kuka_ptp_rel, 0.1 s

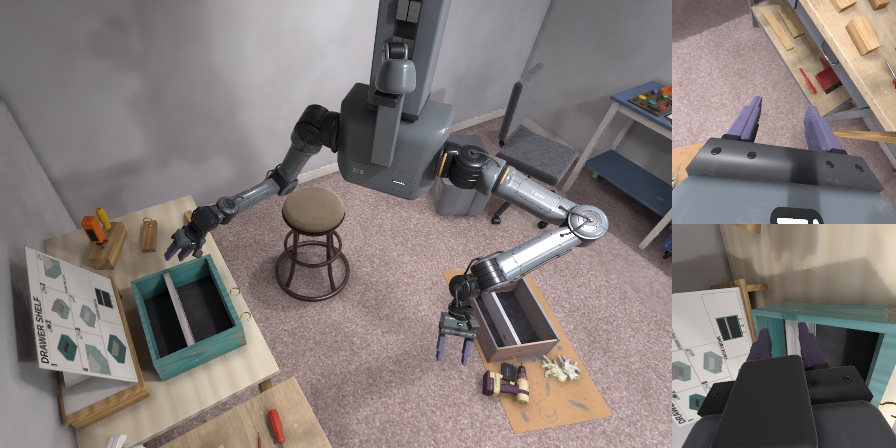R joints -11 22 24 108 0 -75 113, 427 -599 1067, 37 -53 -77, -67 42 -61, 40. L joints 82 79 -109 130 -39 -50 -48, 451 362 1116, 63 13 -77, 21 -98 0, 60. Torso joints 784. Base. Camera 1100 199 2222, -66 -22 -72, -36 93 5

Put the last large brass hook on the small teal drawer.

R: PTP_REL {A1 -0.05, A2 -0.02, A3 0.02, A4 0.03, A5 -0.01, A6 0.00, A7 -0.01}
SET_base({forward 20.6, left -16.8, turn_left -1.62})
